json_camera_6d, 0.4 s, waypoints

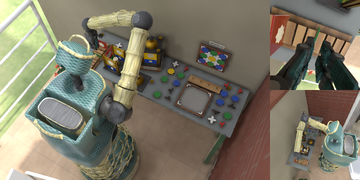R -299 -324 1974, 7 50 87, -45 79 -42, 14. Base. Camera 1678, -6 -49 -87
{"arm": {"position": [-0.299, -0.324, 1.974], "rotation": [0.890, 0.362, -0.277, -0.451, 0.789, -0.417], "gripper": 0.014}, "base": [0.000, 0.000, 0.000]}

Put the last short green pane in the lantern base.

{"arm": {"position": [-0.310, -0.303, 2.025], "rotation": [0.868, 0.403, -0.290, -0.493, 0.771, -0.403], "gripper": 0.014}, "base": [0.000, 0.000, 0.000]}
